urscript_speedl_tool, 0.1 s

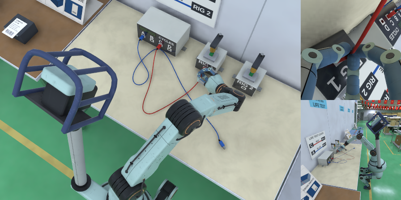R 234 1310 809, -45 40 80, -46 -87 17, 2, tips 0 -9 147, 6 7 144, -5 7 144. Base. Camera 1355, -1 89 45, 100 2 0

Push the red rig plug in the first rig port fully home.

speedl(in_tool([-0.014, -0.003, 0.003, 0.00, 0.00, 0.00]), a=5)
rq_move(255)
set_thumb([0.000, 0.000, 0.000])
set_index([0.000, 0.000, 0.000])
set_middle([0.000, 0.000, 0.000])
set_base([0.000, 0.000, 0.00])
